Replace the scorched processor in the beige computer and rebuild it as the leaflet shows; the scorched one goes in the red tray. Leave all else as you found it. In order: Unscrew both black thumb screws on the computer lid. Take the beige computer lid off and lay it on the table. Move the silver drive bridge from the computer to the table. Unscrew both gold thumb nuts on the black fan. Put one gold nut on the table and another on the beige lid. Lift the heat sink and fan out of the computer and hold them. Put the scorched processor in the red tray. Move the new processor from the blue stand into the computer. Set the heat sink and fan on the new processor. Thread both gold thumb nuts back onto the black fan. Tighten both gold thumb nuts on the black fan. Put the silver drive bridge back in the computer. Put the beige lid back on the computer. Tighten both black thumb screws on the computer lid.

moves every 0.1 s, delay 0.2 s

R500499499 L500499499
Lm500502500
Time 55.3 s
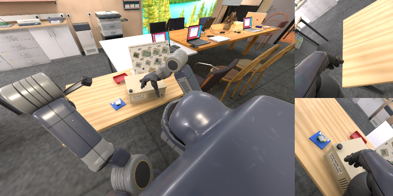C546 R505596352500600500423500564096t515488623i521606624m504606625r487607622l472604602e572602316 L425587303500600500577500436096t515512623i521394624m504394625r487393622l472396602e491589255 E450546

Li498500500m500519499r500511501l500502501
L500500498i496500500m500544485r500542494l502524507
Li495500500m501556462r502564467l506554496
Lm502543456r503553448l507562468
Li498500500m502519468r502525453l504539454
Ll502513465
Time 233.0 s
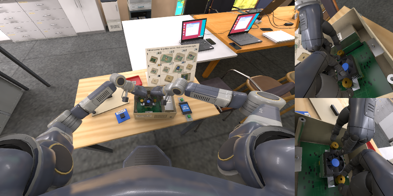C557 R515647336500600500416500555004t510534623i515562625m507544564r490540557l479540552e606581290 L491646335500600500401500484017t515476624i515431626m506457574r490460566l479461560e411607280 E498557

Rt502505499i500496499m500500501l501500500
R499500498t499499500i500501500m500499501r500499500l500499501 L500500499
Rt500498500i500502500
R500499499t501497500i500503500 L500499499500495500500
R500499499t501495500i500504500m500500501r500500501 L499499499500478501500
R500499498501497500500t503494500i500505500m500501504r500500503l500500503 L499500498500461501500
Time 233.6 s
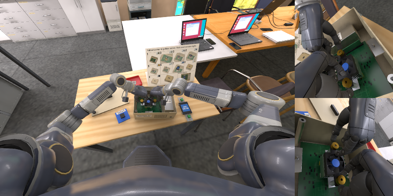C557 R514647336500600499416501555009t510531624i515565625m507544564r490540557l478540552e606582290 L491646335500600500402500481017t515476624i515431626m506457574r490460566l479461560e411607279 E498557

R500500498500485500500t504495500i500503500m500500506r500499504l501499503 L500499498500458500500
R501500499500472500500m500499507r500500506 L500499499501462500500
R500500501500466500500m500499505l501499503 L500500500500462500500
R499499500500462500500t502500501m500499503l500500502 L500500500500459500500
R499499499500464501500t501500501m500500502r500500502l500500502 L500499500500456501500
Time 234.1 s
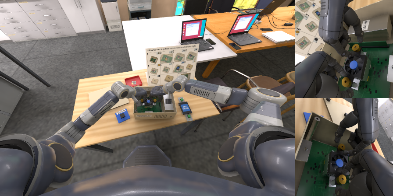C557 R515647336501600500402501522016t514525624i515569625m507543571r490540563l479539556e605579293 L491647335500600499440500420017t515476624i515431626m506457574r490460566l479461560e416618268 E498557

R499498498500479501500r500500502l500500502 L500499499500454501500e530509506
R499499498500493501500m500501502 L500499499501458501500
L500499499501476501500
Rl500500501
L499500499500499500500
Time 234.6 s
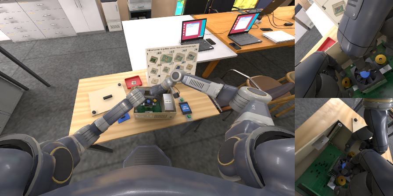C557 R514647335499600499401499488017t515525625i515569625m507543574r490540566l479539559e600583296 L491646335500600500507500400017t515476624i515431626m506457574r490460566l479461560e430623269 E498557

L499500499
hold
Lt500495500i500505500
L500500499
L499501499t500495500i500506500
Lt500496500i500506500
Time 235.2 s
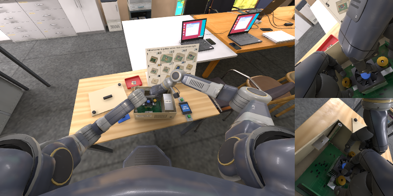C557 R514647335499600500401499488017t515525625i515569625m507543574r490540566l478539559e600583296 L491646335500600500508500400014t515474624i515433626m506457574r490460566l479461560e430623269 E498557

Lt500496500i500505500
L500499499t500496500i500501500
L500499499500503500500t500494498i501508497
L500499499500510500500t501486495i503517494m500500497r500500498l500500498
L500499499500517500500t502478491i504525490r500500497l501500497e487498496
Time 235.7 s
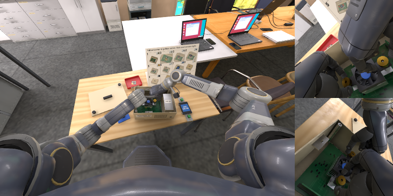C557 R514647335499600500401499488017t515525625i515569625m507543574r490540566l478539559e600583296 L491647335500600500507500400008t515469625i515436626m506457574r490460566l479461560e430623269 E498557

L500499499500523500500
R500499499 L499499499500522500500t500480493i504523491m500500497r500500497l501499497
L498499499500512500500t499479492i504524490m500500497r500500497
Lm500500497l500500498
Lt498479492m500500497r500500497l500500498
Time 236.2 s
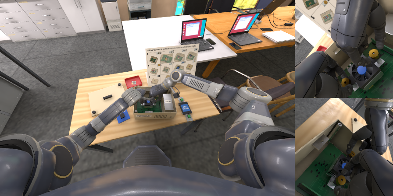C557 R514647335499600500401499488017t515525625i515569625m507543574r490540566l478539559e600583295 L491647335500600500474500403005t518468624i515439625m506456570r490460562l479460556e424622266 E498557

L496498502501500500500t500481493i493512495m500500497l500500498
Lt501482493i496501500m500500497r499499497l500499498
Li497503499m500500497l500499498
L493499505t503488497i499502500m500500497l500499498
L495499501t502494499i499497502m500499498r500499498
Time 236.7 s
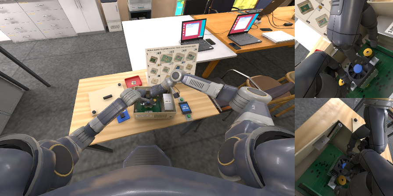C557 R514646336499600500401499488017t515525625i515569625m507543574r490540566l478539559e599583296 L493647334501600499471500404000t513462622i519456620m506456566r490459558l479460553e423622267 E498557

L498498497t502496500i499495503m500499498l500499499
L499496497t503497500i499495503r500498499
L500493497t503499500i499491503m500500501r500499501l500500501
L500488498t503504501i498487503m500501508r500502507l501502505
L500486499r500502506
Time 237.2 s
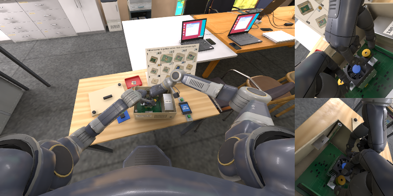C557 R514647336499600499401499488017t515525625i515569625m507543574r490540566l478539559e600583295 L494646332500600500472500404000t512462623i518453623m506455563r490458556l478458551e425622266 E498557

Lt501504501r500501505l500501504
Lm500500502r500500502
Lm500500502r500500502l500500502
R500494499t500492500i499508500 Lt500508500i499492500m500500502r500500502
R500483499 Lt500516500i499484500m500500502r500500502
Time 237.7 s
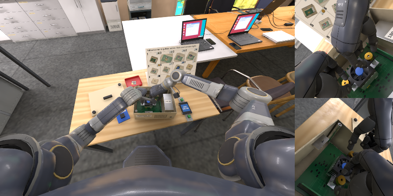C557 R514647335499600500401499488017t515525625i515569625m507543574r490540566l478539559e600583295 L494642332500600500473500404002t515465624i516441625m506456571r490459563l478460557e425621268 E498557

R506473500i500507500 L500494499t500516500i499484500m500500502r500500502l500500502
R517468503500499500500e511483497 L501482498
R530472506e515484492 L509476497500503500500t500505500
R541485509500499500500e516493486 L525480493500509500500l501501501
R548496510500498500500e514499485 L538487490500513500500i500499500
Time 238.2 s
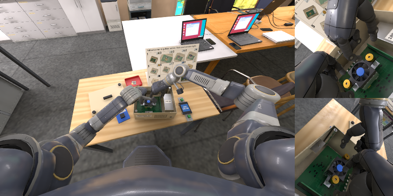C557 R520635337499600500401499487028t515517625i515577625m507544574r490540566l478539559e605576294 L495637332500600500472500404026t515482624i515424625m506456574r490460566l478460559e425619273 E498557

R549499510e512500486 L545494489500516500500
R548502510500498500500e510501487 L548498488500517500500
R547507510e506503491 L549499487500517500500
R544515509500498499500e502506495 L549499487500517499500
R538526507500497499500e498509499 L549500487500517499500
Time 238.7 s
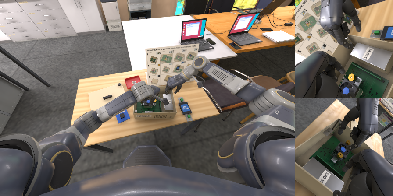C557 R546633343499600500401499484029t515517625i515577625m507544574r490540566l478539559e612576285 L517632327499600500447499415028t515483624i515423625m506456574r490460566l479461560e435612287 E498557

R531534506e495513500 L549500487500517499500
R526538505500498500500e492515502 L548500488500517499500
R522535504e491513504 L546504488500518499500
R515527503500499499500 L544511488500518499500
R508517501 L541520489501517499500
